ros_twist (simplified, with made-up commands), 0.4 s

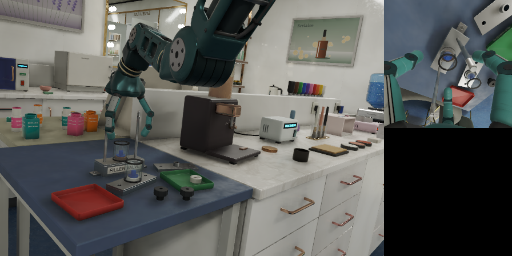R 487 -371 992, 0 0 -100, -88 48 0, 96, tips 0 -56 152, 48 28 152, -49 28 152. Camera 104 344 1160, 26 -95 -18, -95 -28 11

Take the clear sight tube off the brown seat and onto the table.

twist: {linear: {x: -0.001, y: 0.000, z: -0.041}, angular: {x: 0.00, y: 0.00, z: 0.00}}
gripper: {position: 0.082}
thumb: {thumb_x: 0.000, thumb_y: 0.016, thumb_z: 0.000}
index: {index_x: -0.012, index_y: -0.008, index_z: 0.000}
middle: {middle_x: 0.012, middle_y: -0.009, middle_z: 0.000}
